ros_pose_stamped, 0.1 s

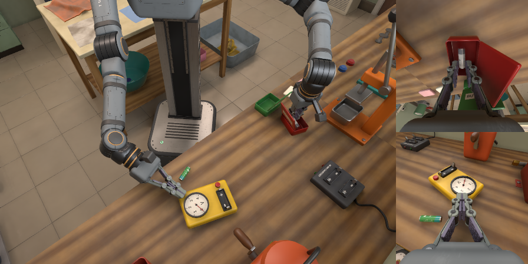R 698 121 867, 36 82 -45, 91 -41 0, 0. L 378 483 855, -15 1 -99, 39 -92 -6, 16. Camera 963 214 1546, -57 -7 -82, -10 100 -2
right_pose: {position: {x: 0.6979, y: 0.1210, z: 0.8671}, orientation: {x: -0.712, y: -0.464, z: -0.442, w: 0.286}}
right_gripper: {position: 0.0000}
left_pose: {position: {x: 0.3779, y: 0.4831, z: 0.8550}, orientation: {x: -0.976, y: -0.203, z: 0.072, w: 0.018}}
left_gripper: {position: 0.0161}

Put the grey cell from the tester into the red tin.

right_pose: {position: {x: 0.6968, y: 0.1213, z: 0.8615}, orientation: {x: -0.715, y: -0.465, z: -0.437, w: 0.285}}
left_pose: {position: {x: 0.3788, y: 0.4833, z: 0.8549}, orientation: {x: -0.976, y: -0.203, z: 0.073, w: 0.018}}
left_gripper: {position: 0.0282}
